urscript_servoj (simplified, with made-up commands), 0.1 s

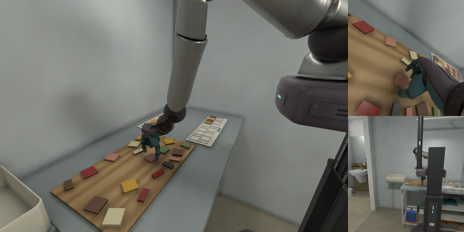R joints -37 75 -23 99 14 -19 35, 550 102 840, 0 0 -100, 97 -23 0, 39, tips 15 10 124, 15 84 125, 6 44 74, -10 40 66, -21 39 60. Torso joints 860. Base. Camera 211 548 1212, 44 -83 -35, -88 -48 2
servoj([-0.6498, 1.3028, -0.4101, 1.7362, 0.2454, -0.3356, 0.6119])
rq_move(152)
set_thumb([0.015, 0.010, 0.124])
set_index([0.015, 0.084, 0.125])
set_middle([0.006, 0.044, 0.074])
set_ring([-0.010, 0.040, 0.066])
set_little([-0.021, 0.039, 0.060])
set_torso([0.860])
set_base([0.000, 0.000, 0.0000])

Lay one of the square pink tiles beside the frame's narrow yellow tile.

servoj([-0.6485, 1.3213, -0.4075, 1.7263, 0.2500, -0.3431, 0.6138])
rq_move(162)
set_thumb([0.015, 0.014, 0.124])
set_index([0.015, 0.079, 0.125])
set_ring([-0.010, 0.041, 0.066])
set_base([0.000, 0.000, 0.0001])
